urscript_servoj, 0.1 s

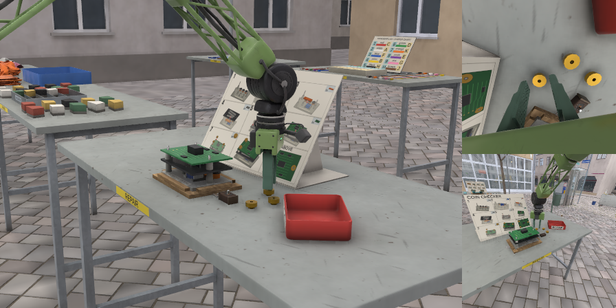R joints 5 49 85 0 46 -141, 971 -87 873, 0 0 -100, -70 -71 0, 37. Torso joints 603. Base. Camera 264 -1069 1245, 51 83 -24, 85 -52 0
servoj([0.0944, 0.8565, 1.4808, -0.0032, 0.8028, -2.4558])
rq_move(164)
set_torso([0.603])
set_base([0.000, 0.000, 0.0000])

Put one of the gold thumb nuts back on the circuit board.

servoj([0.0938, 0.8590, 1.4839, -0.0037, 0.7968, -2.4528])
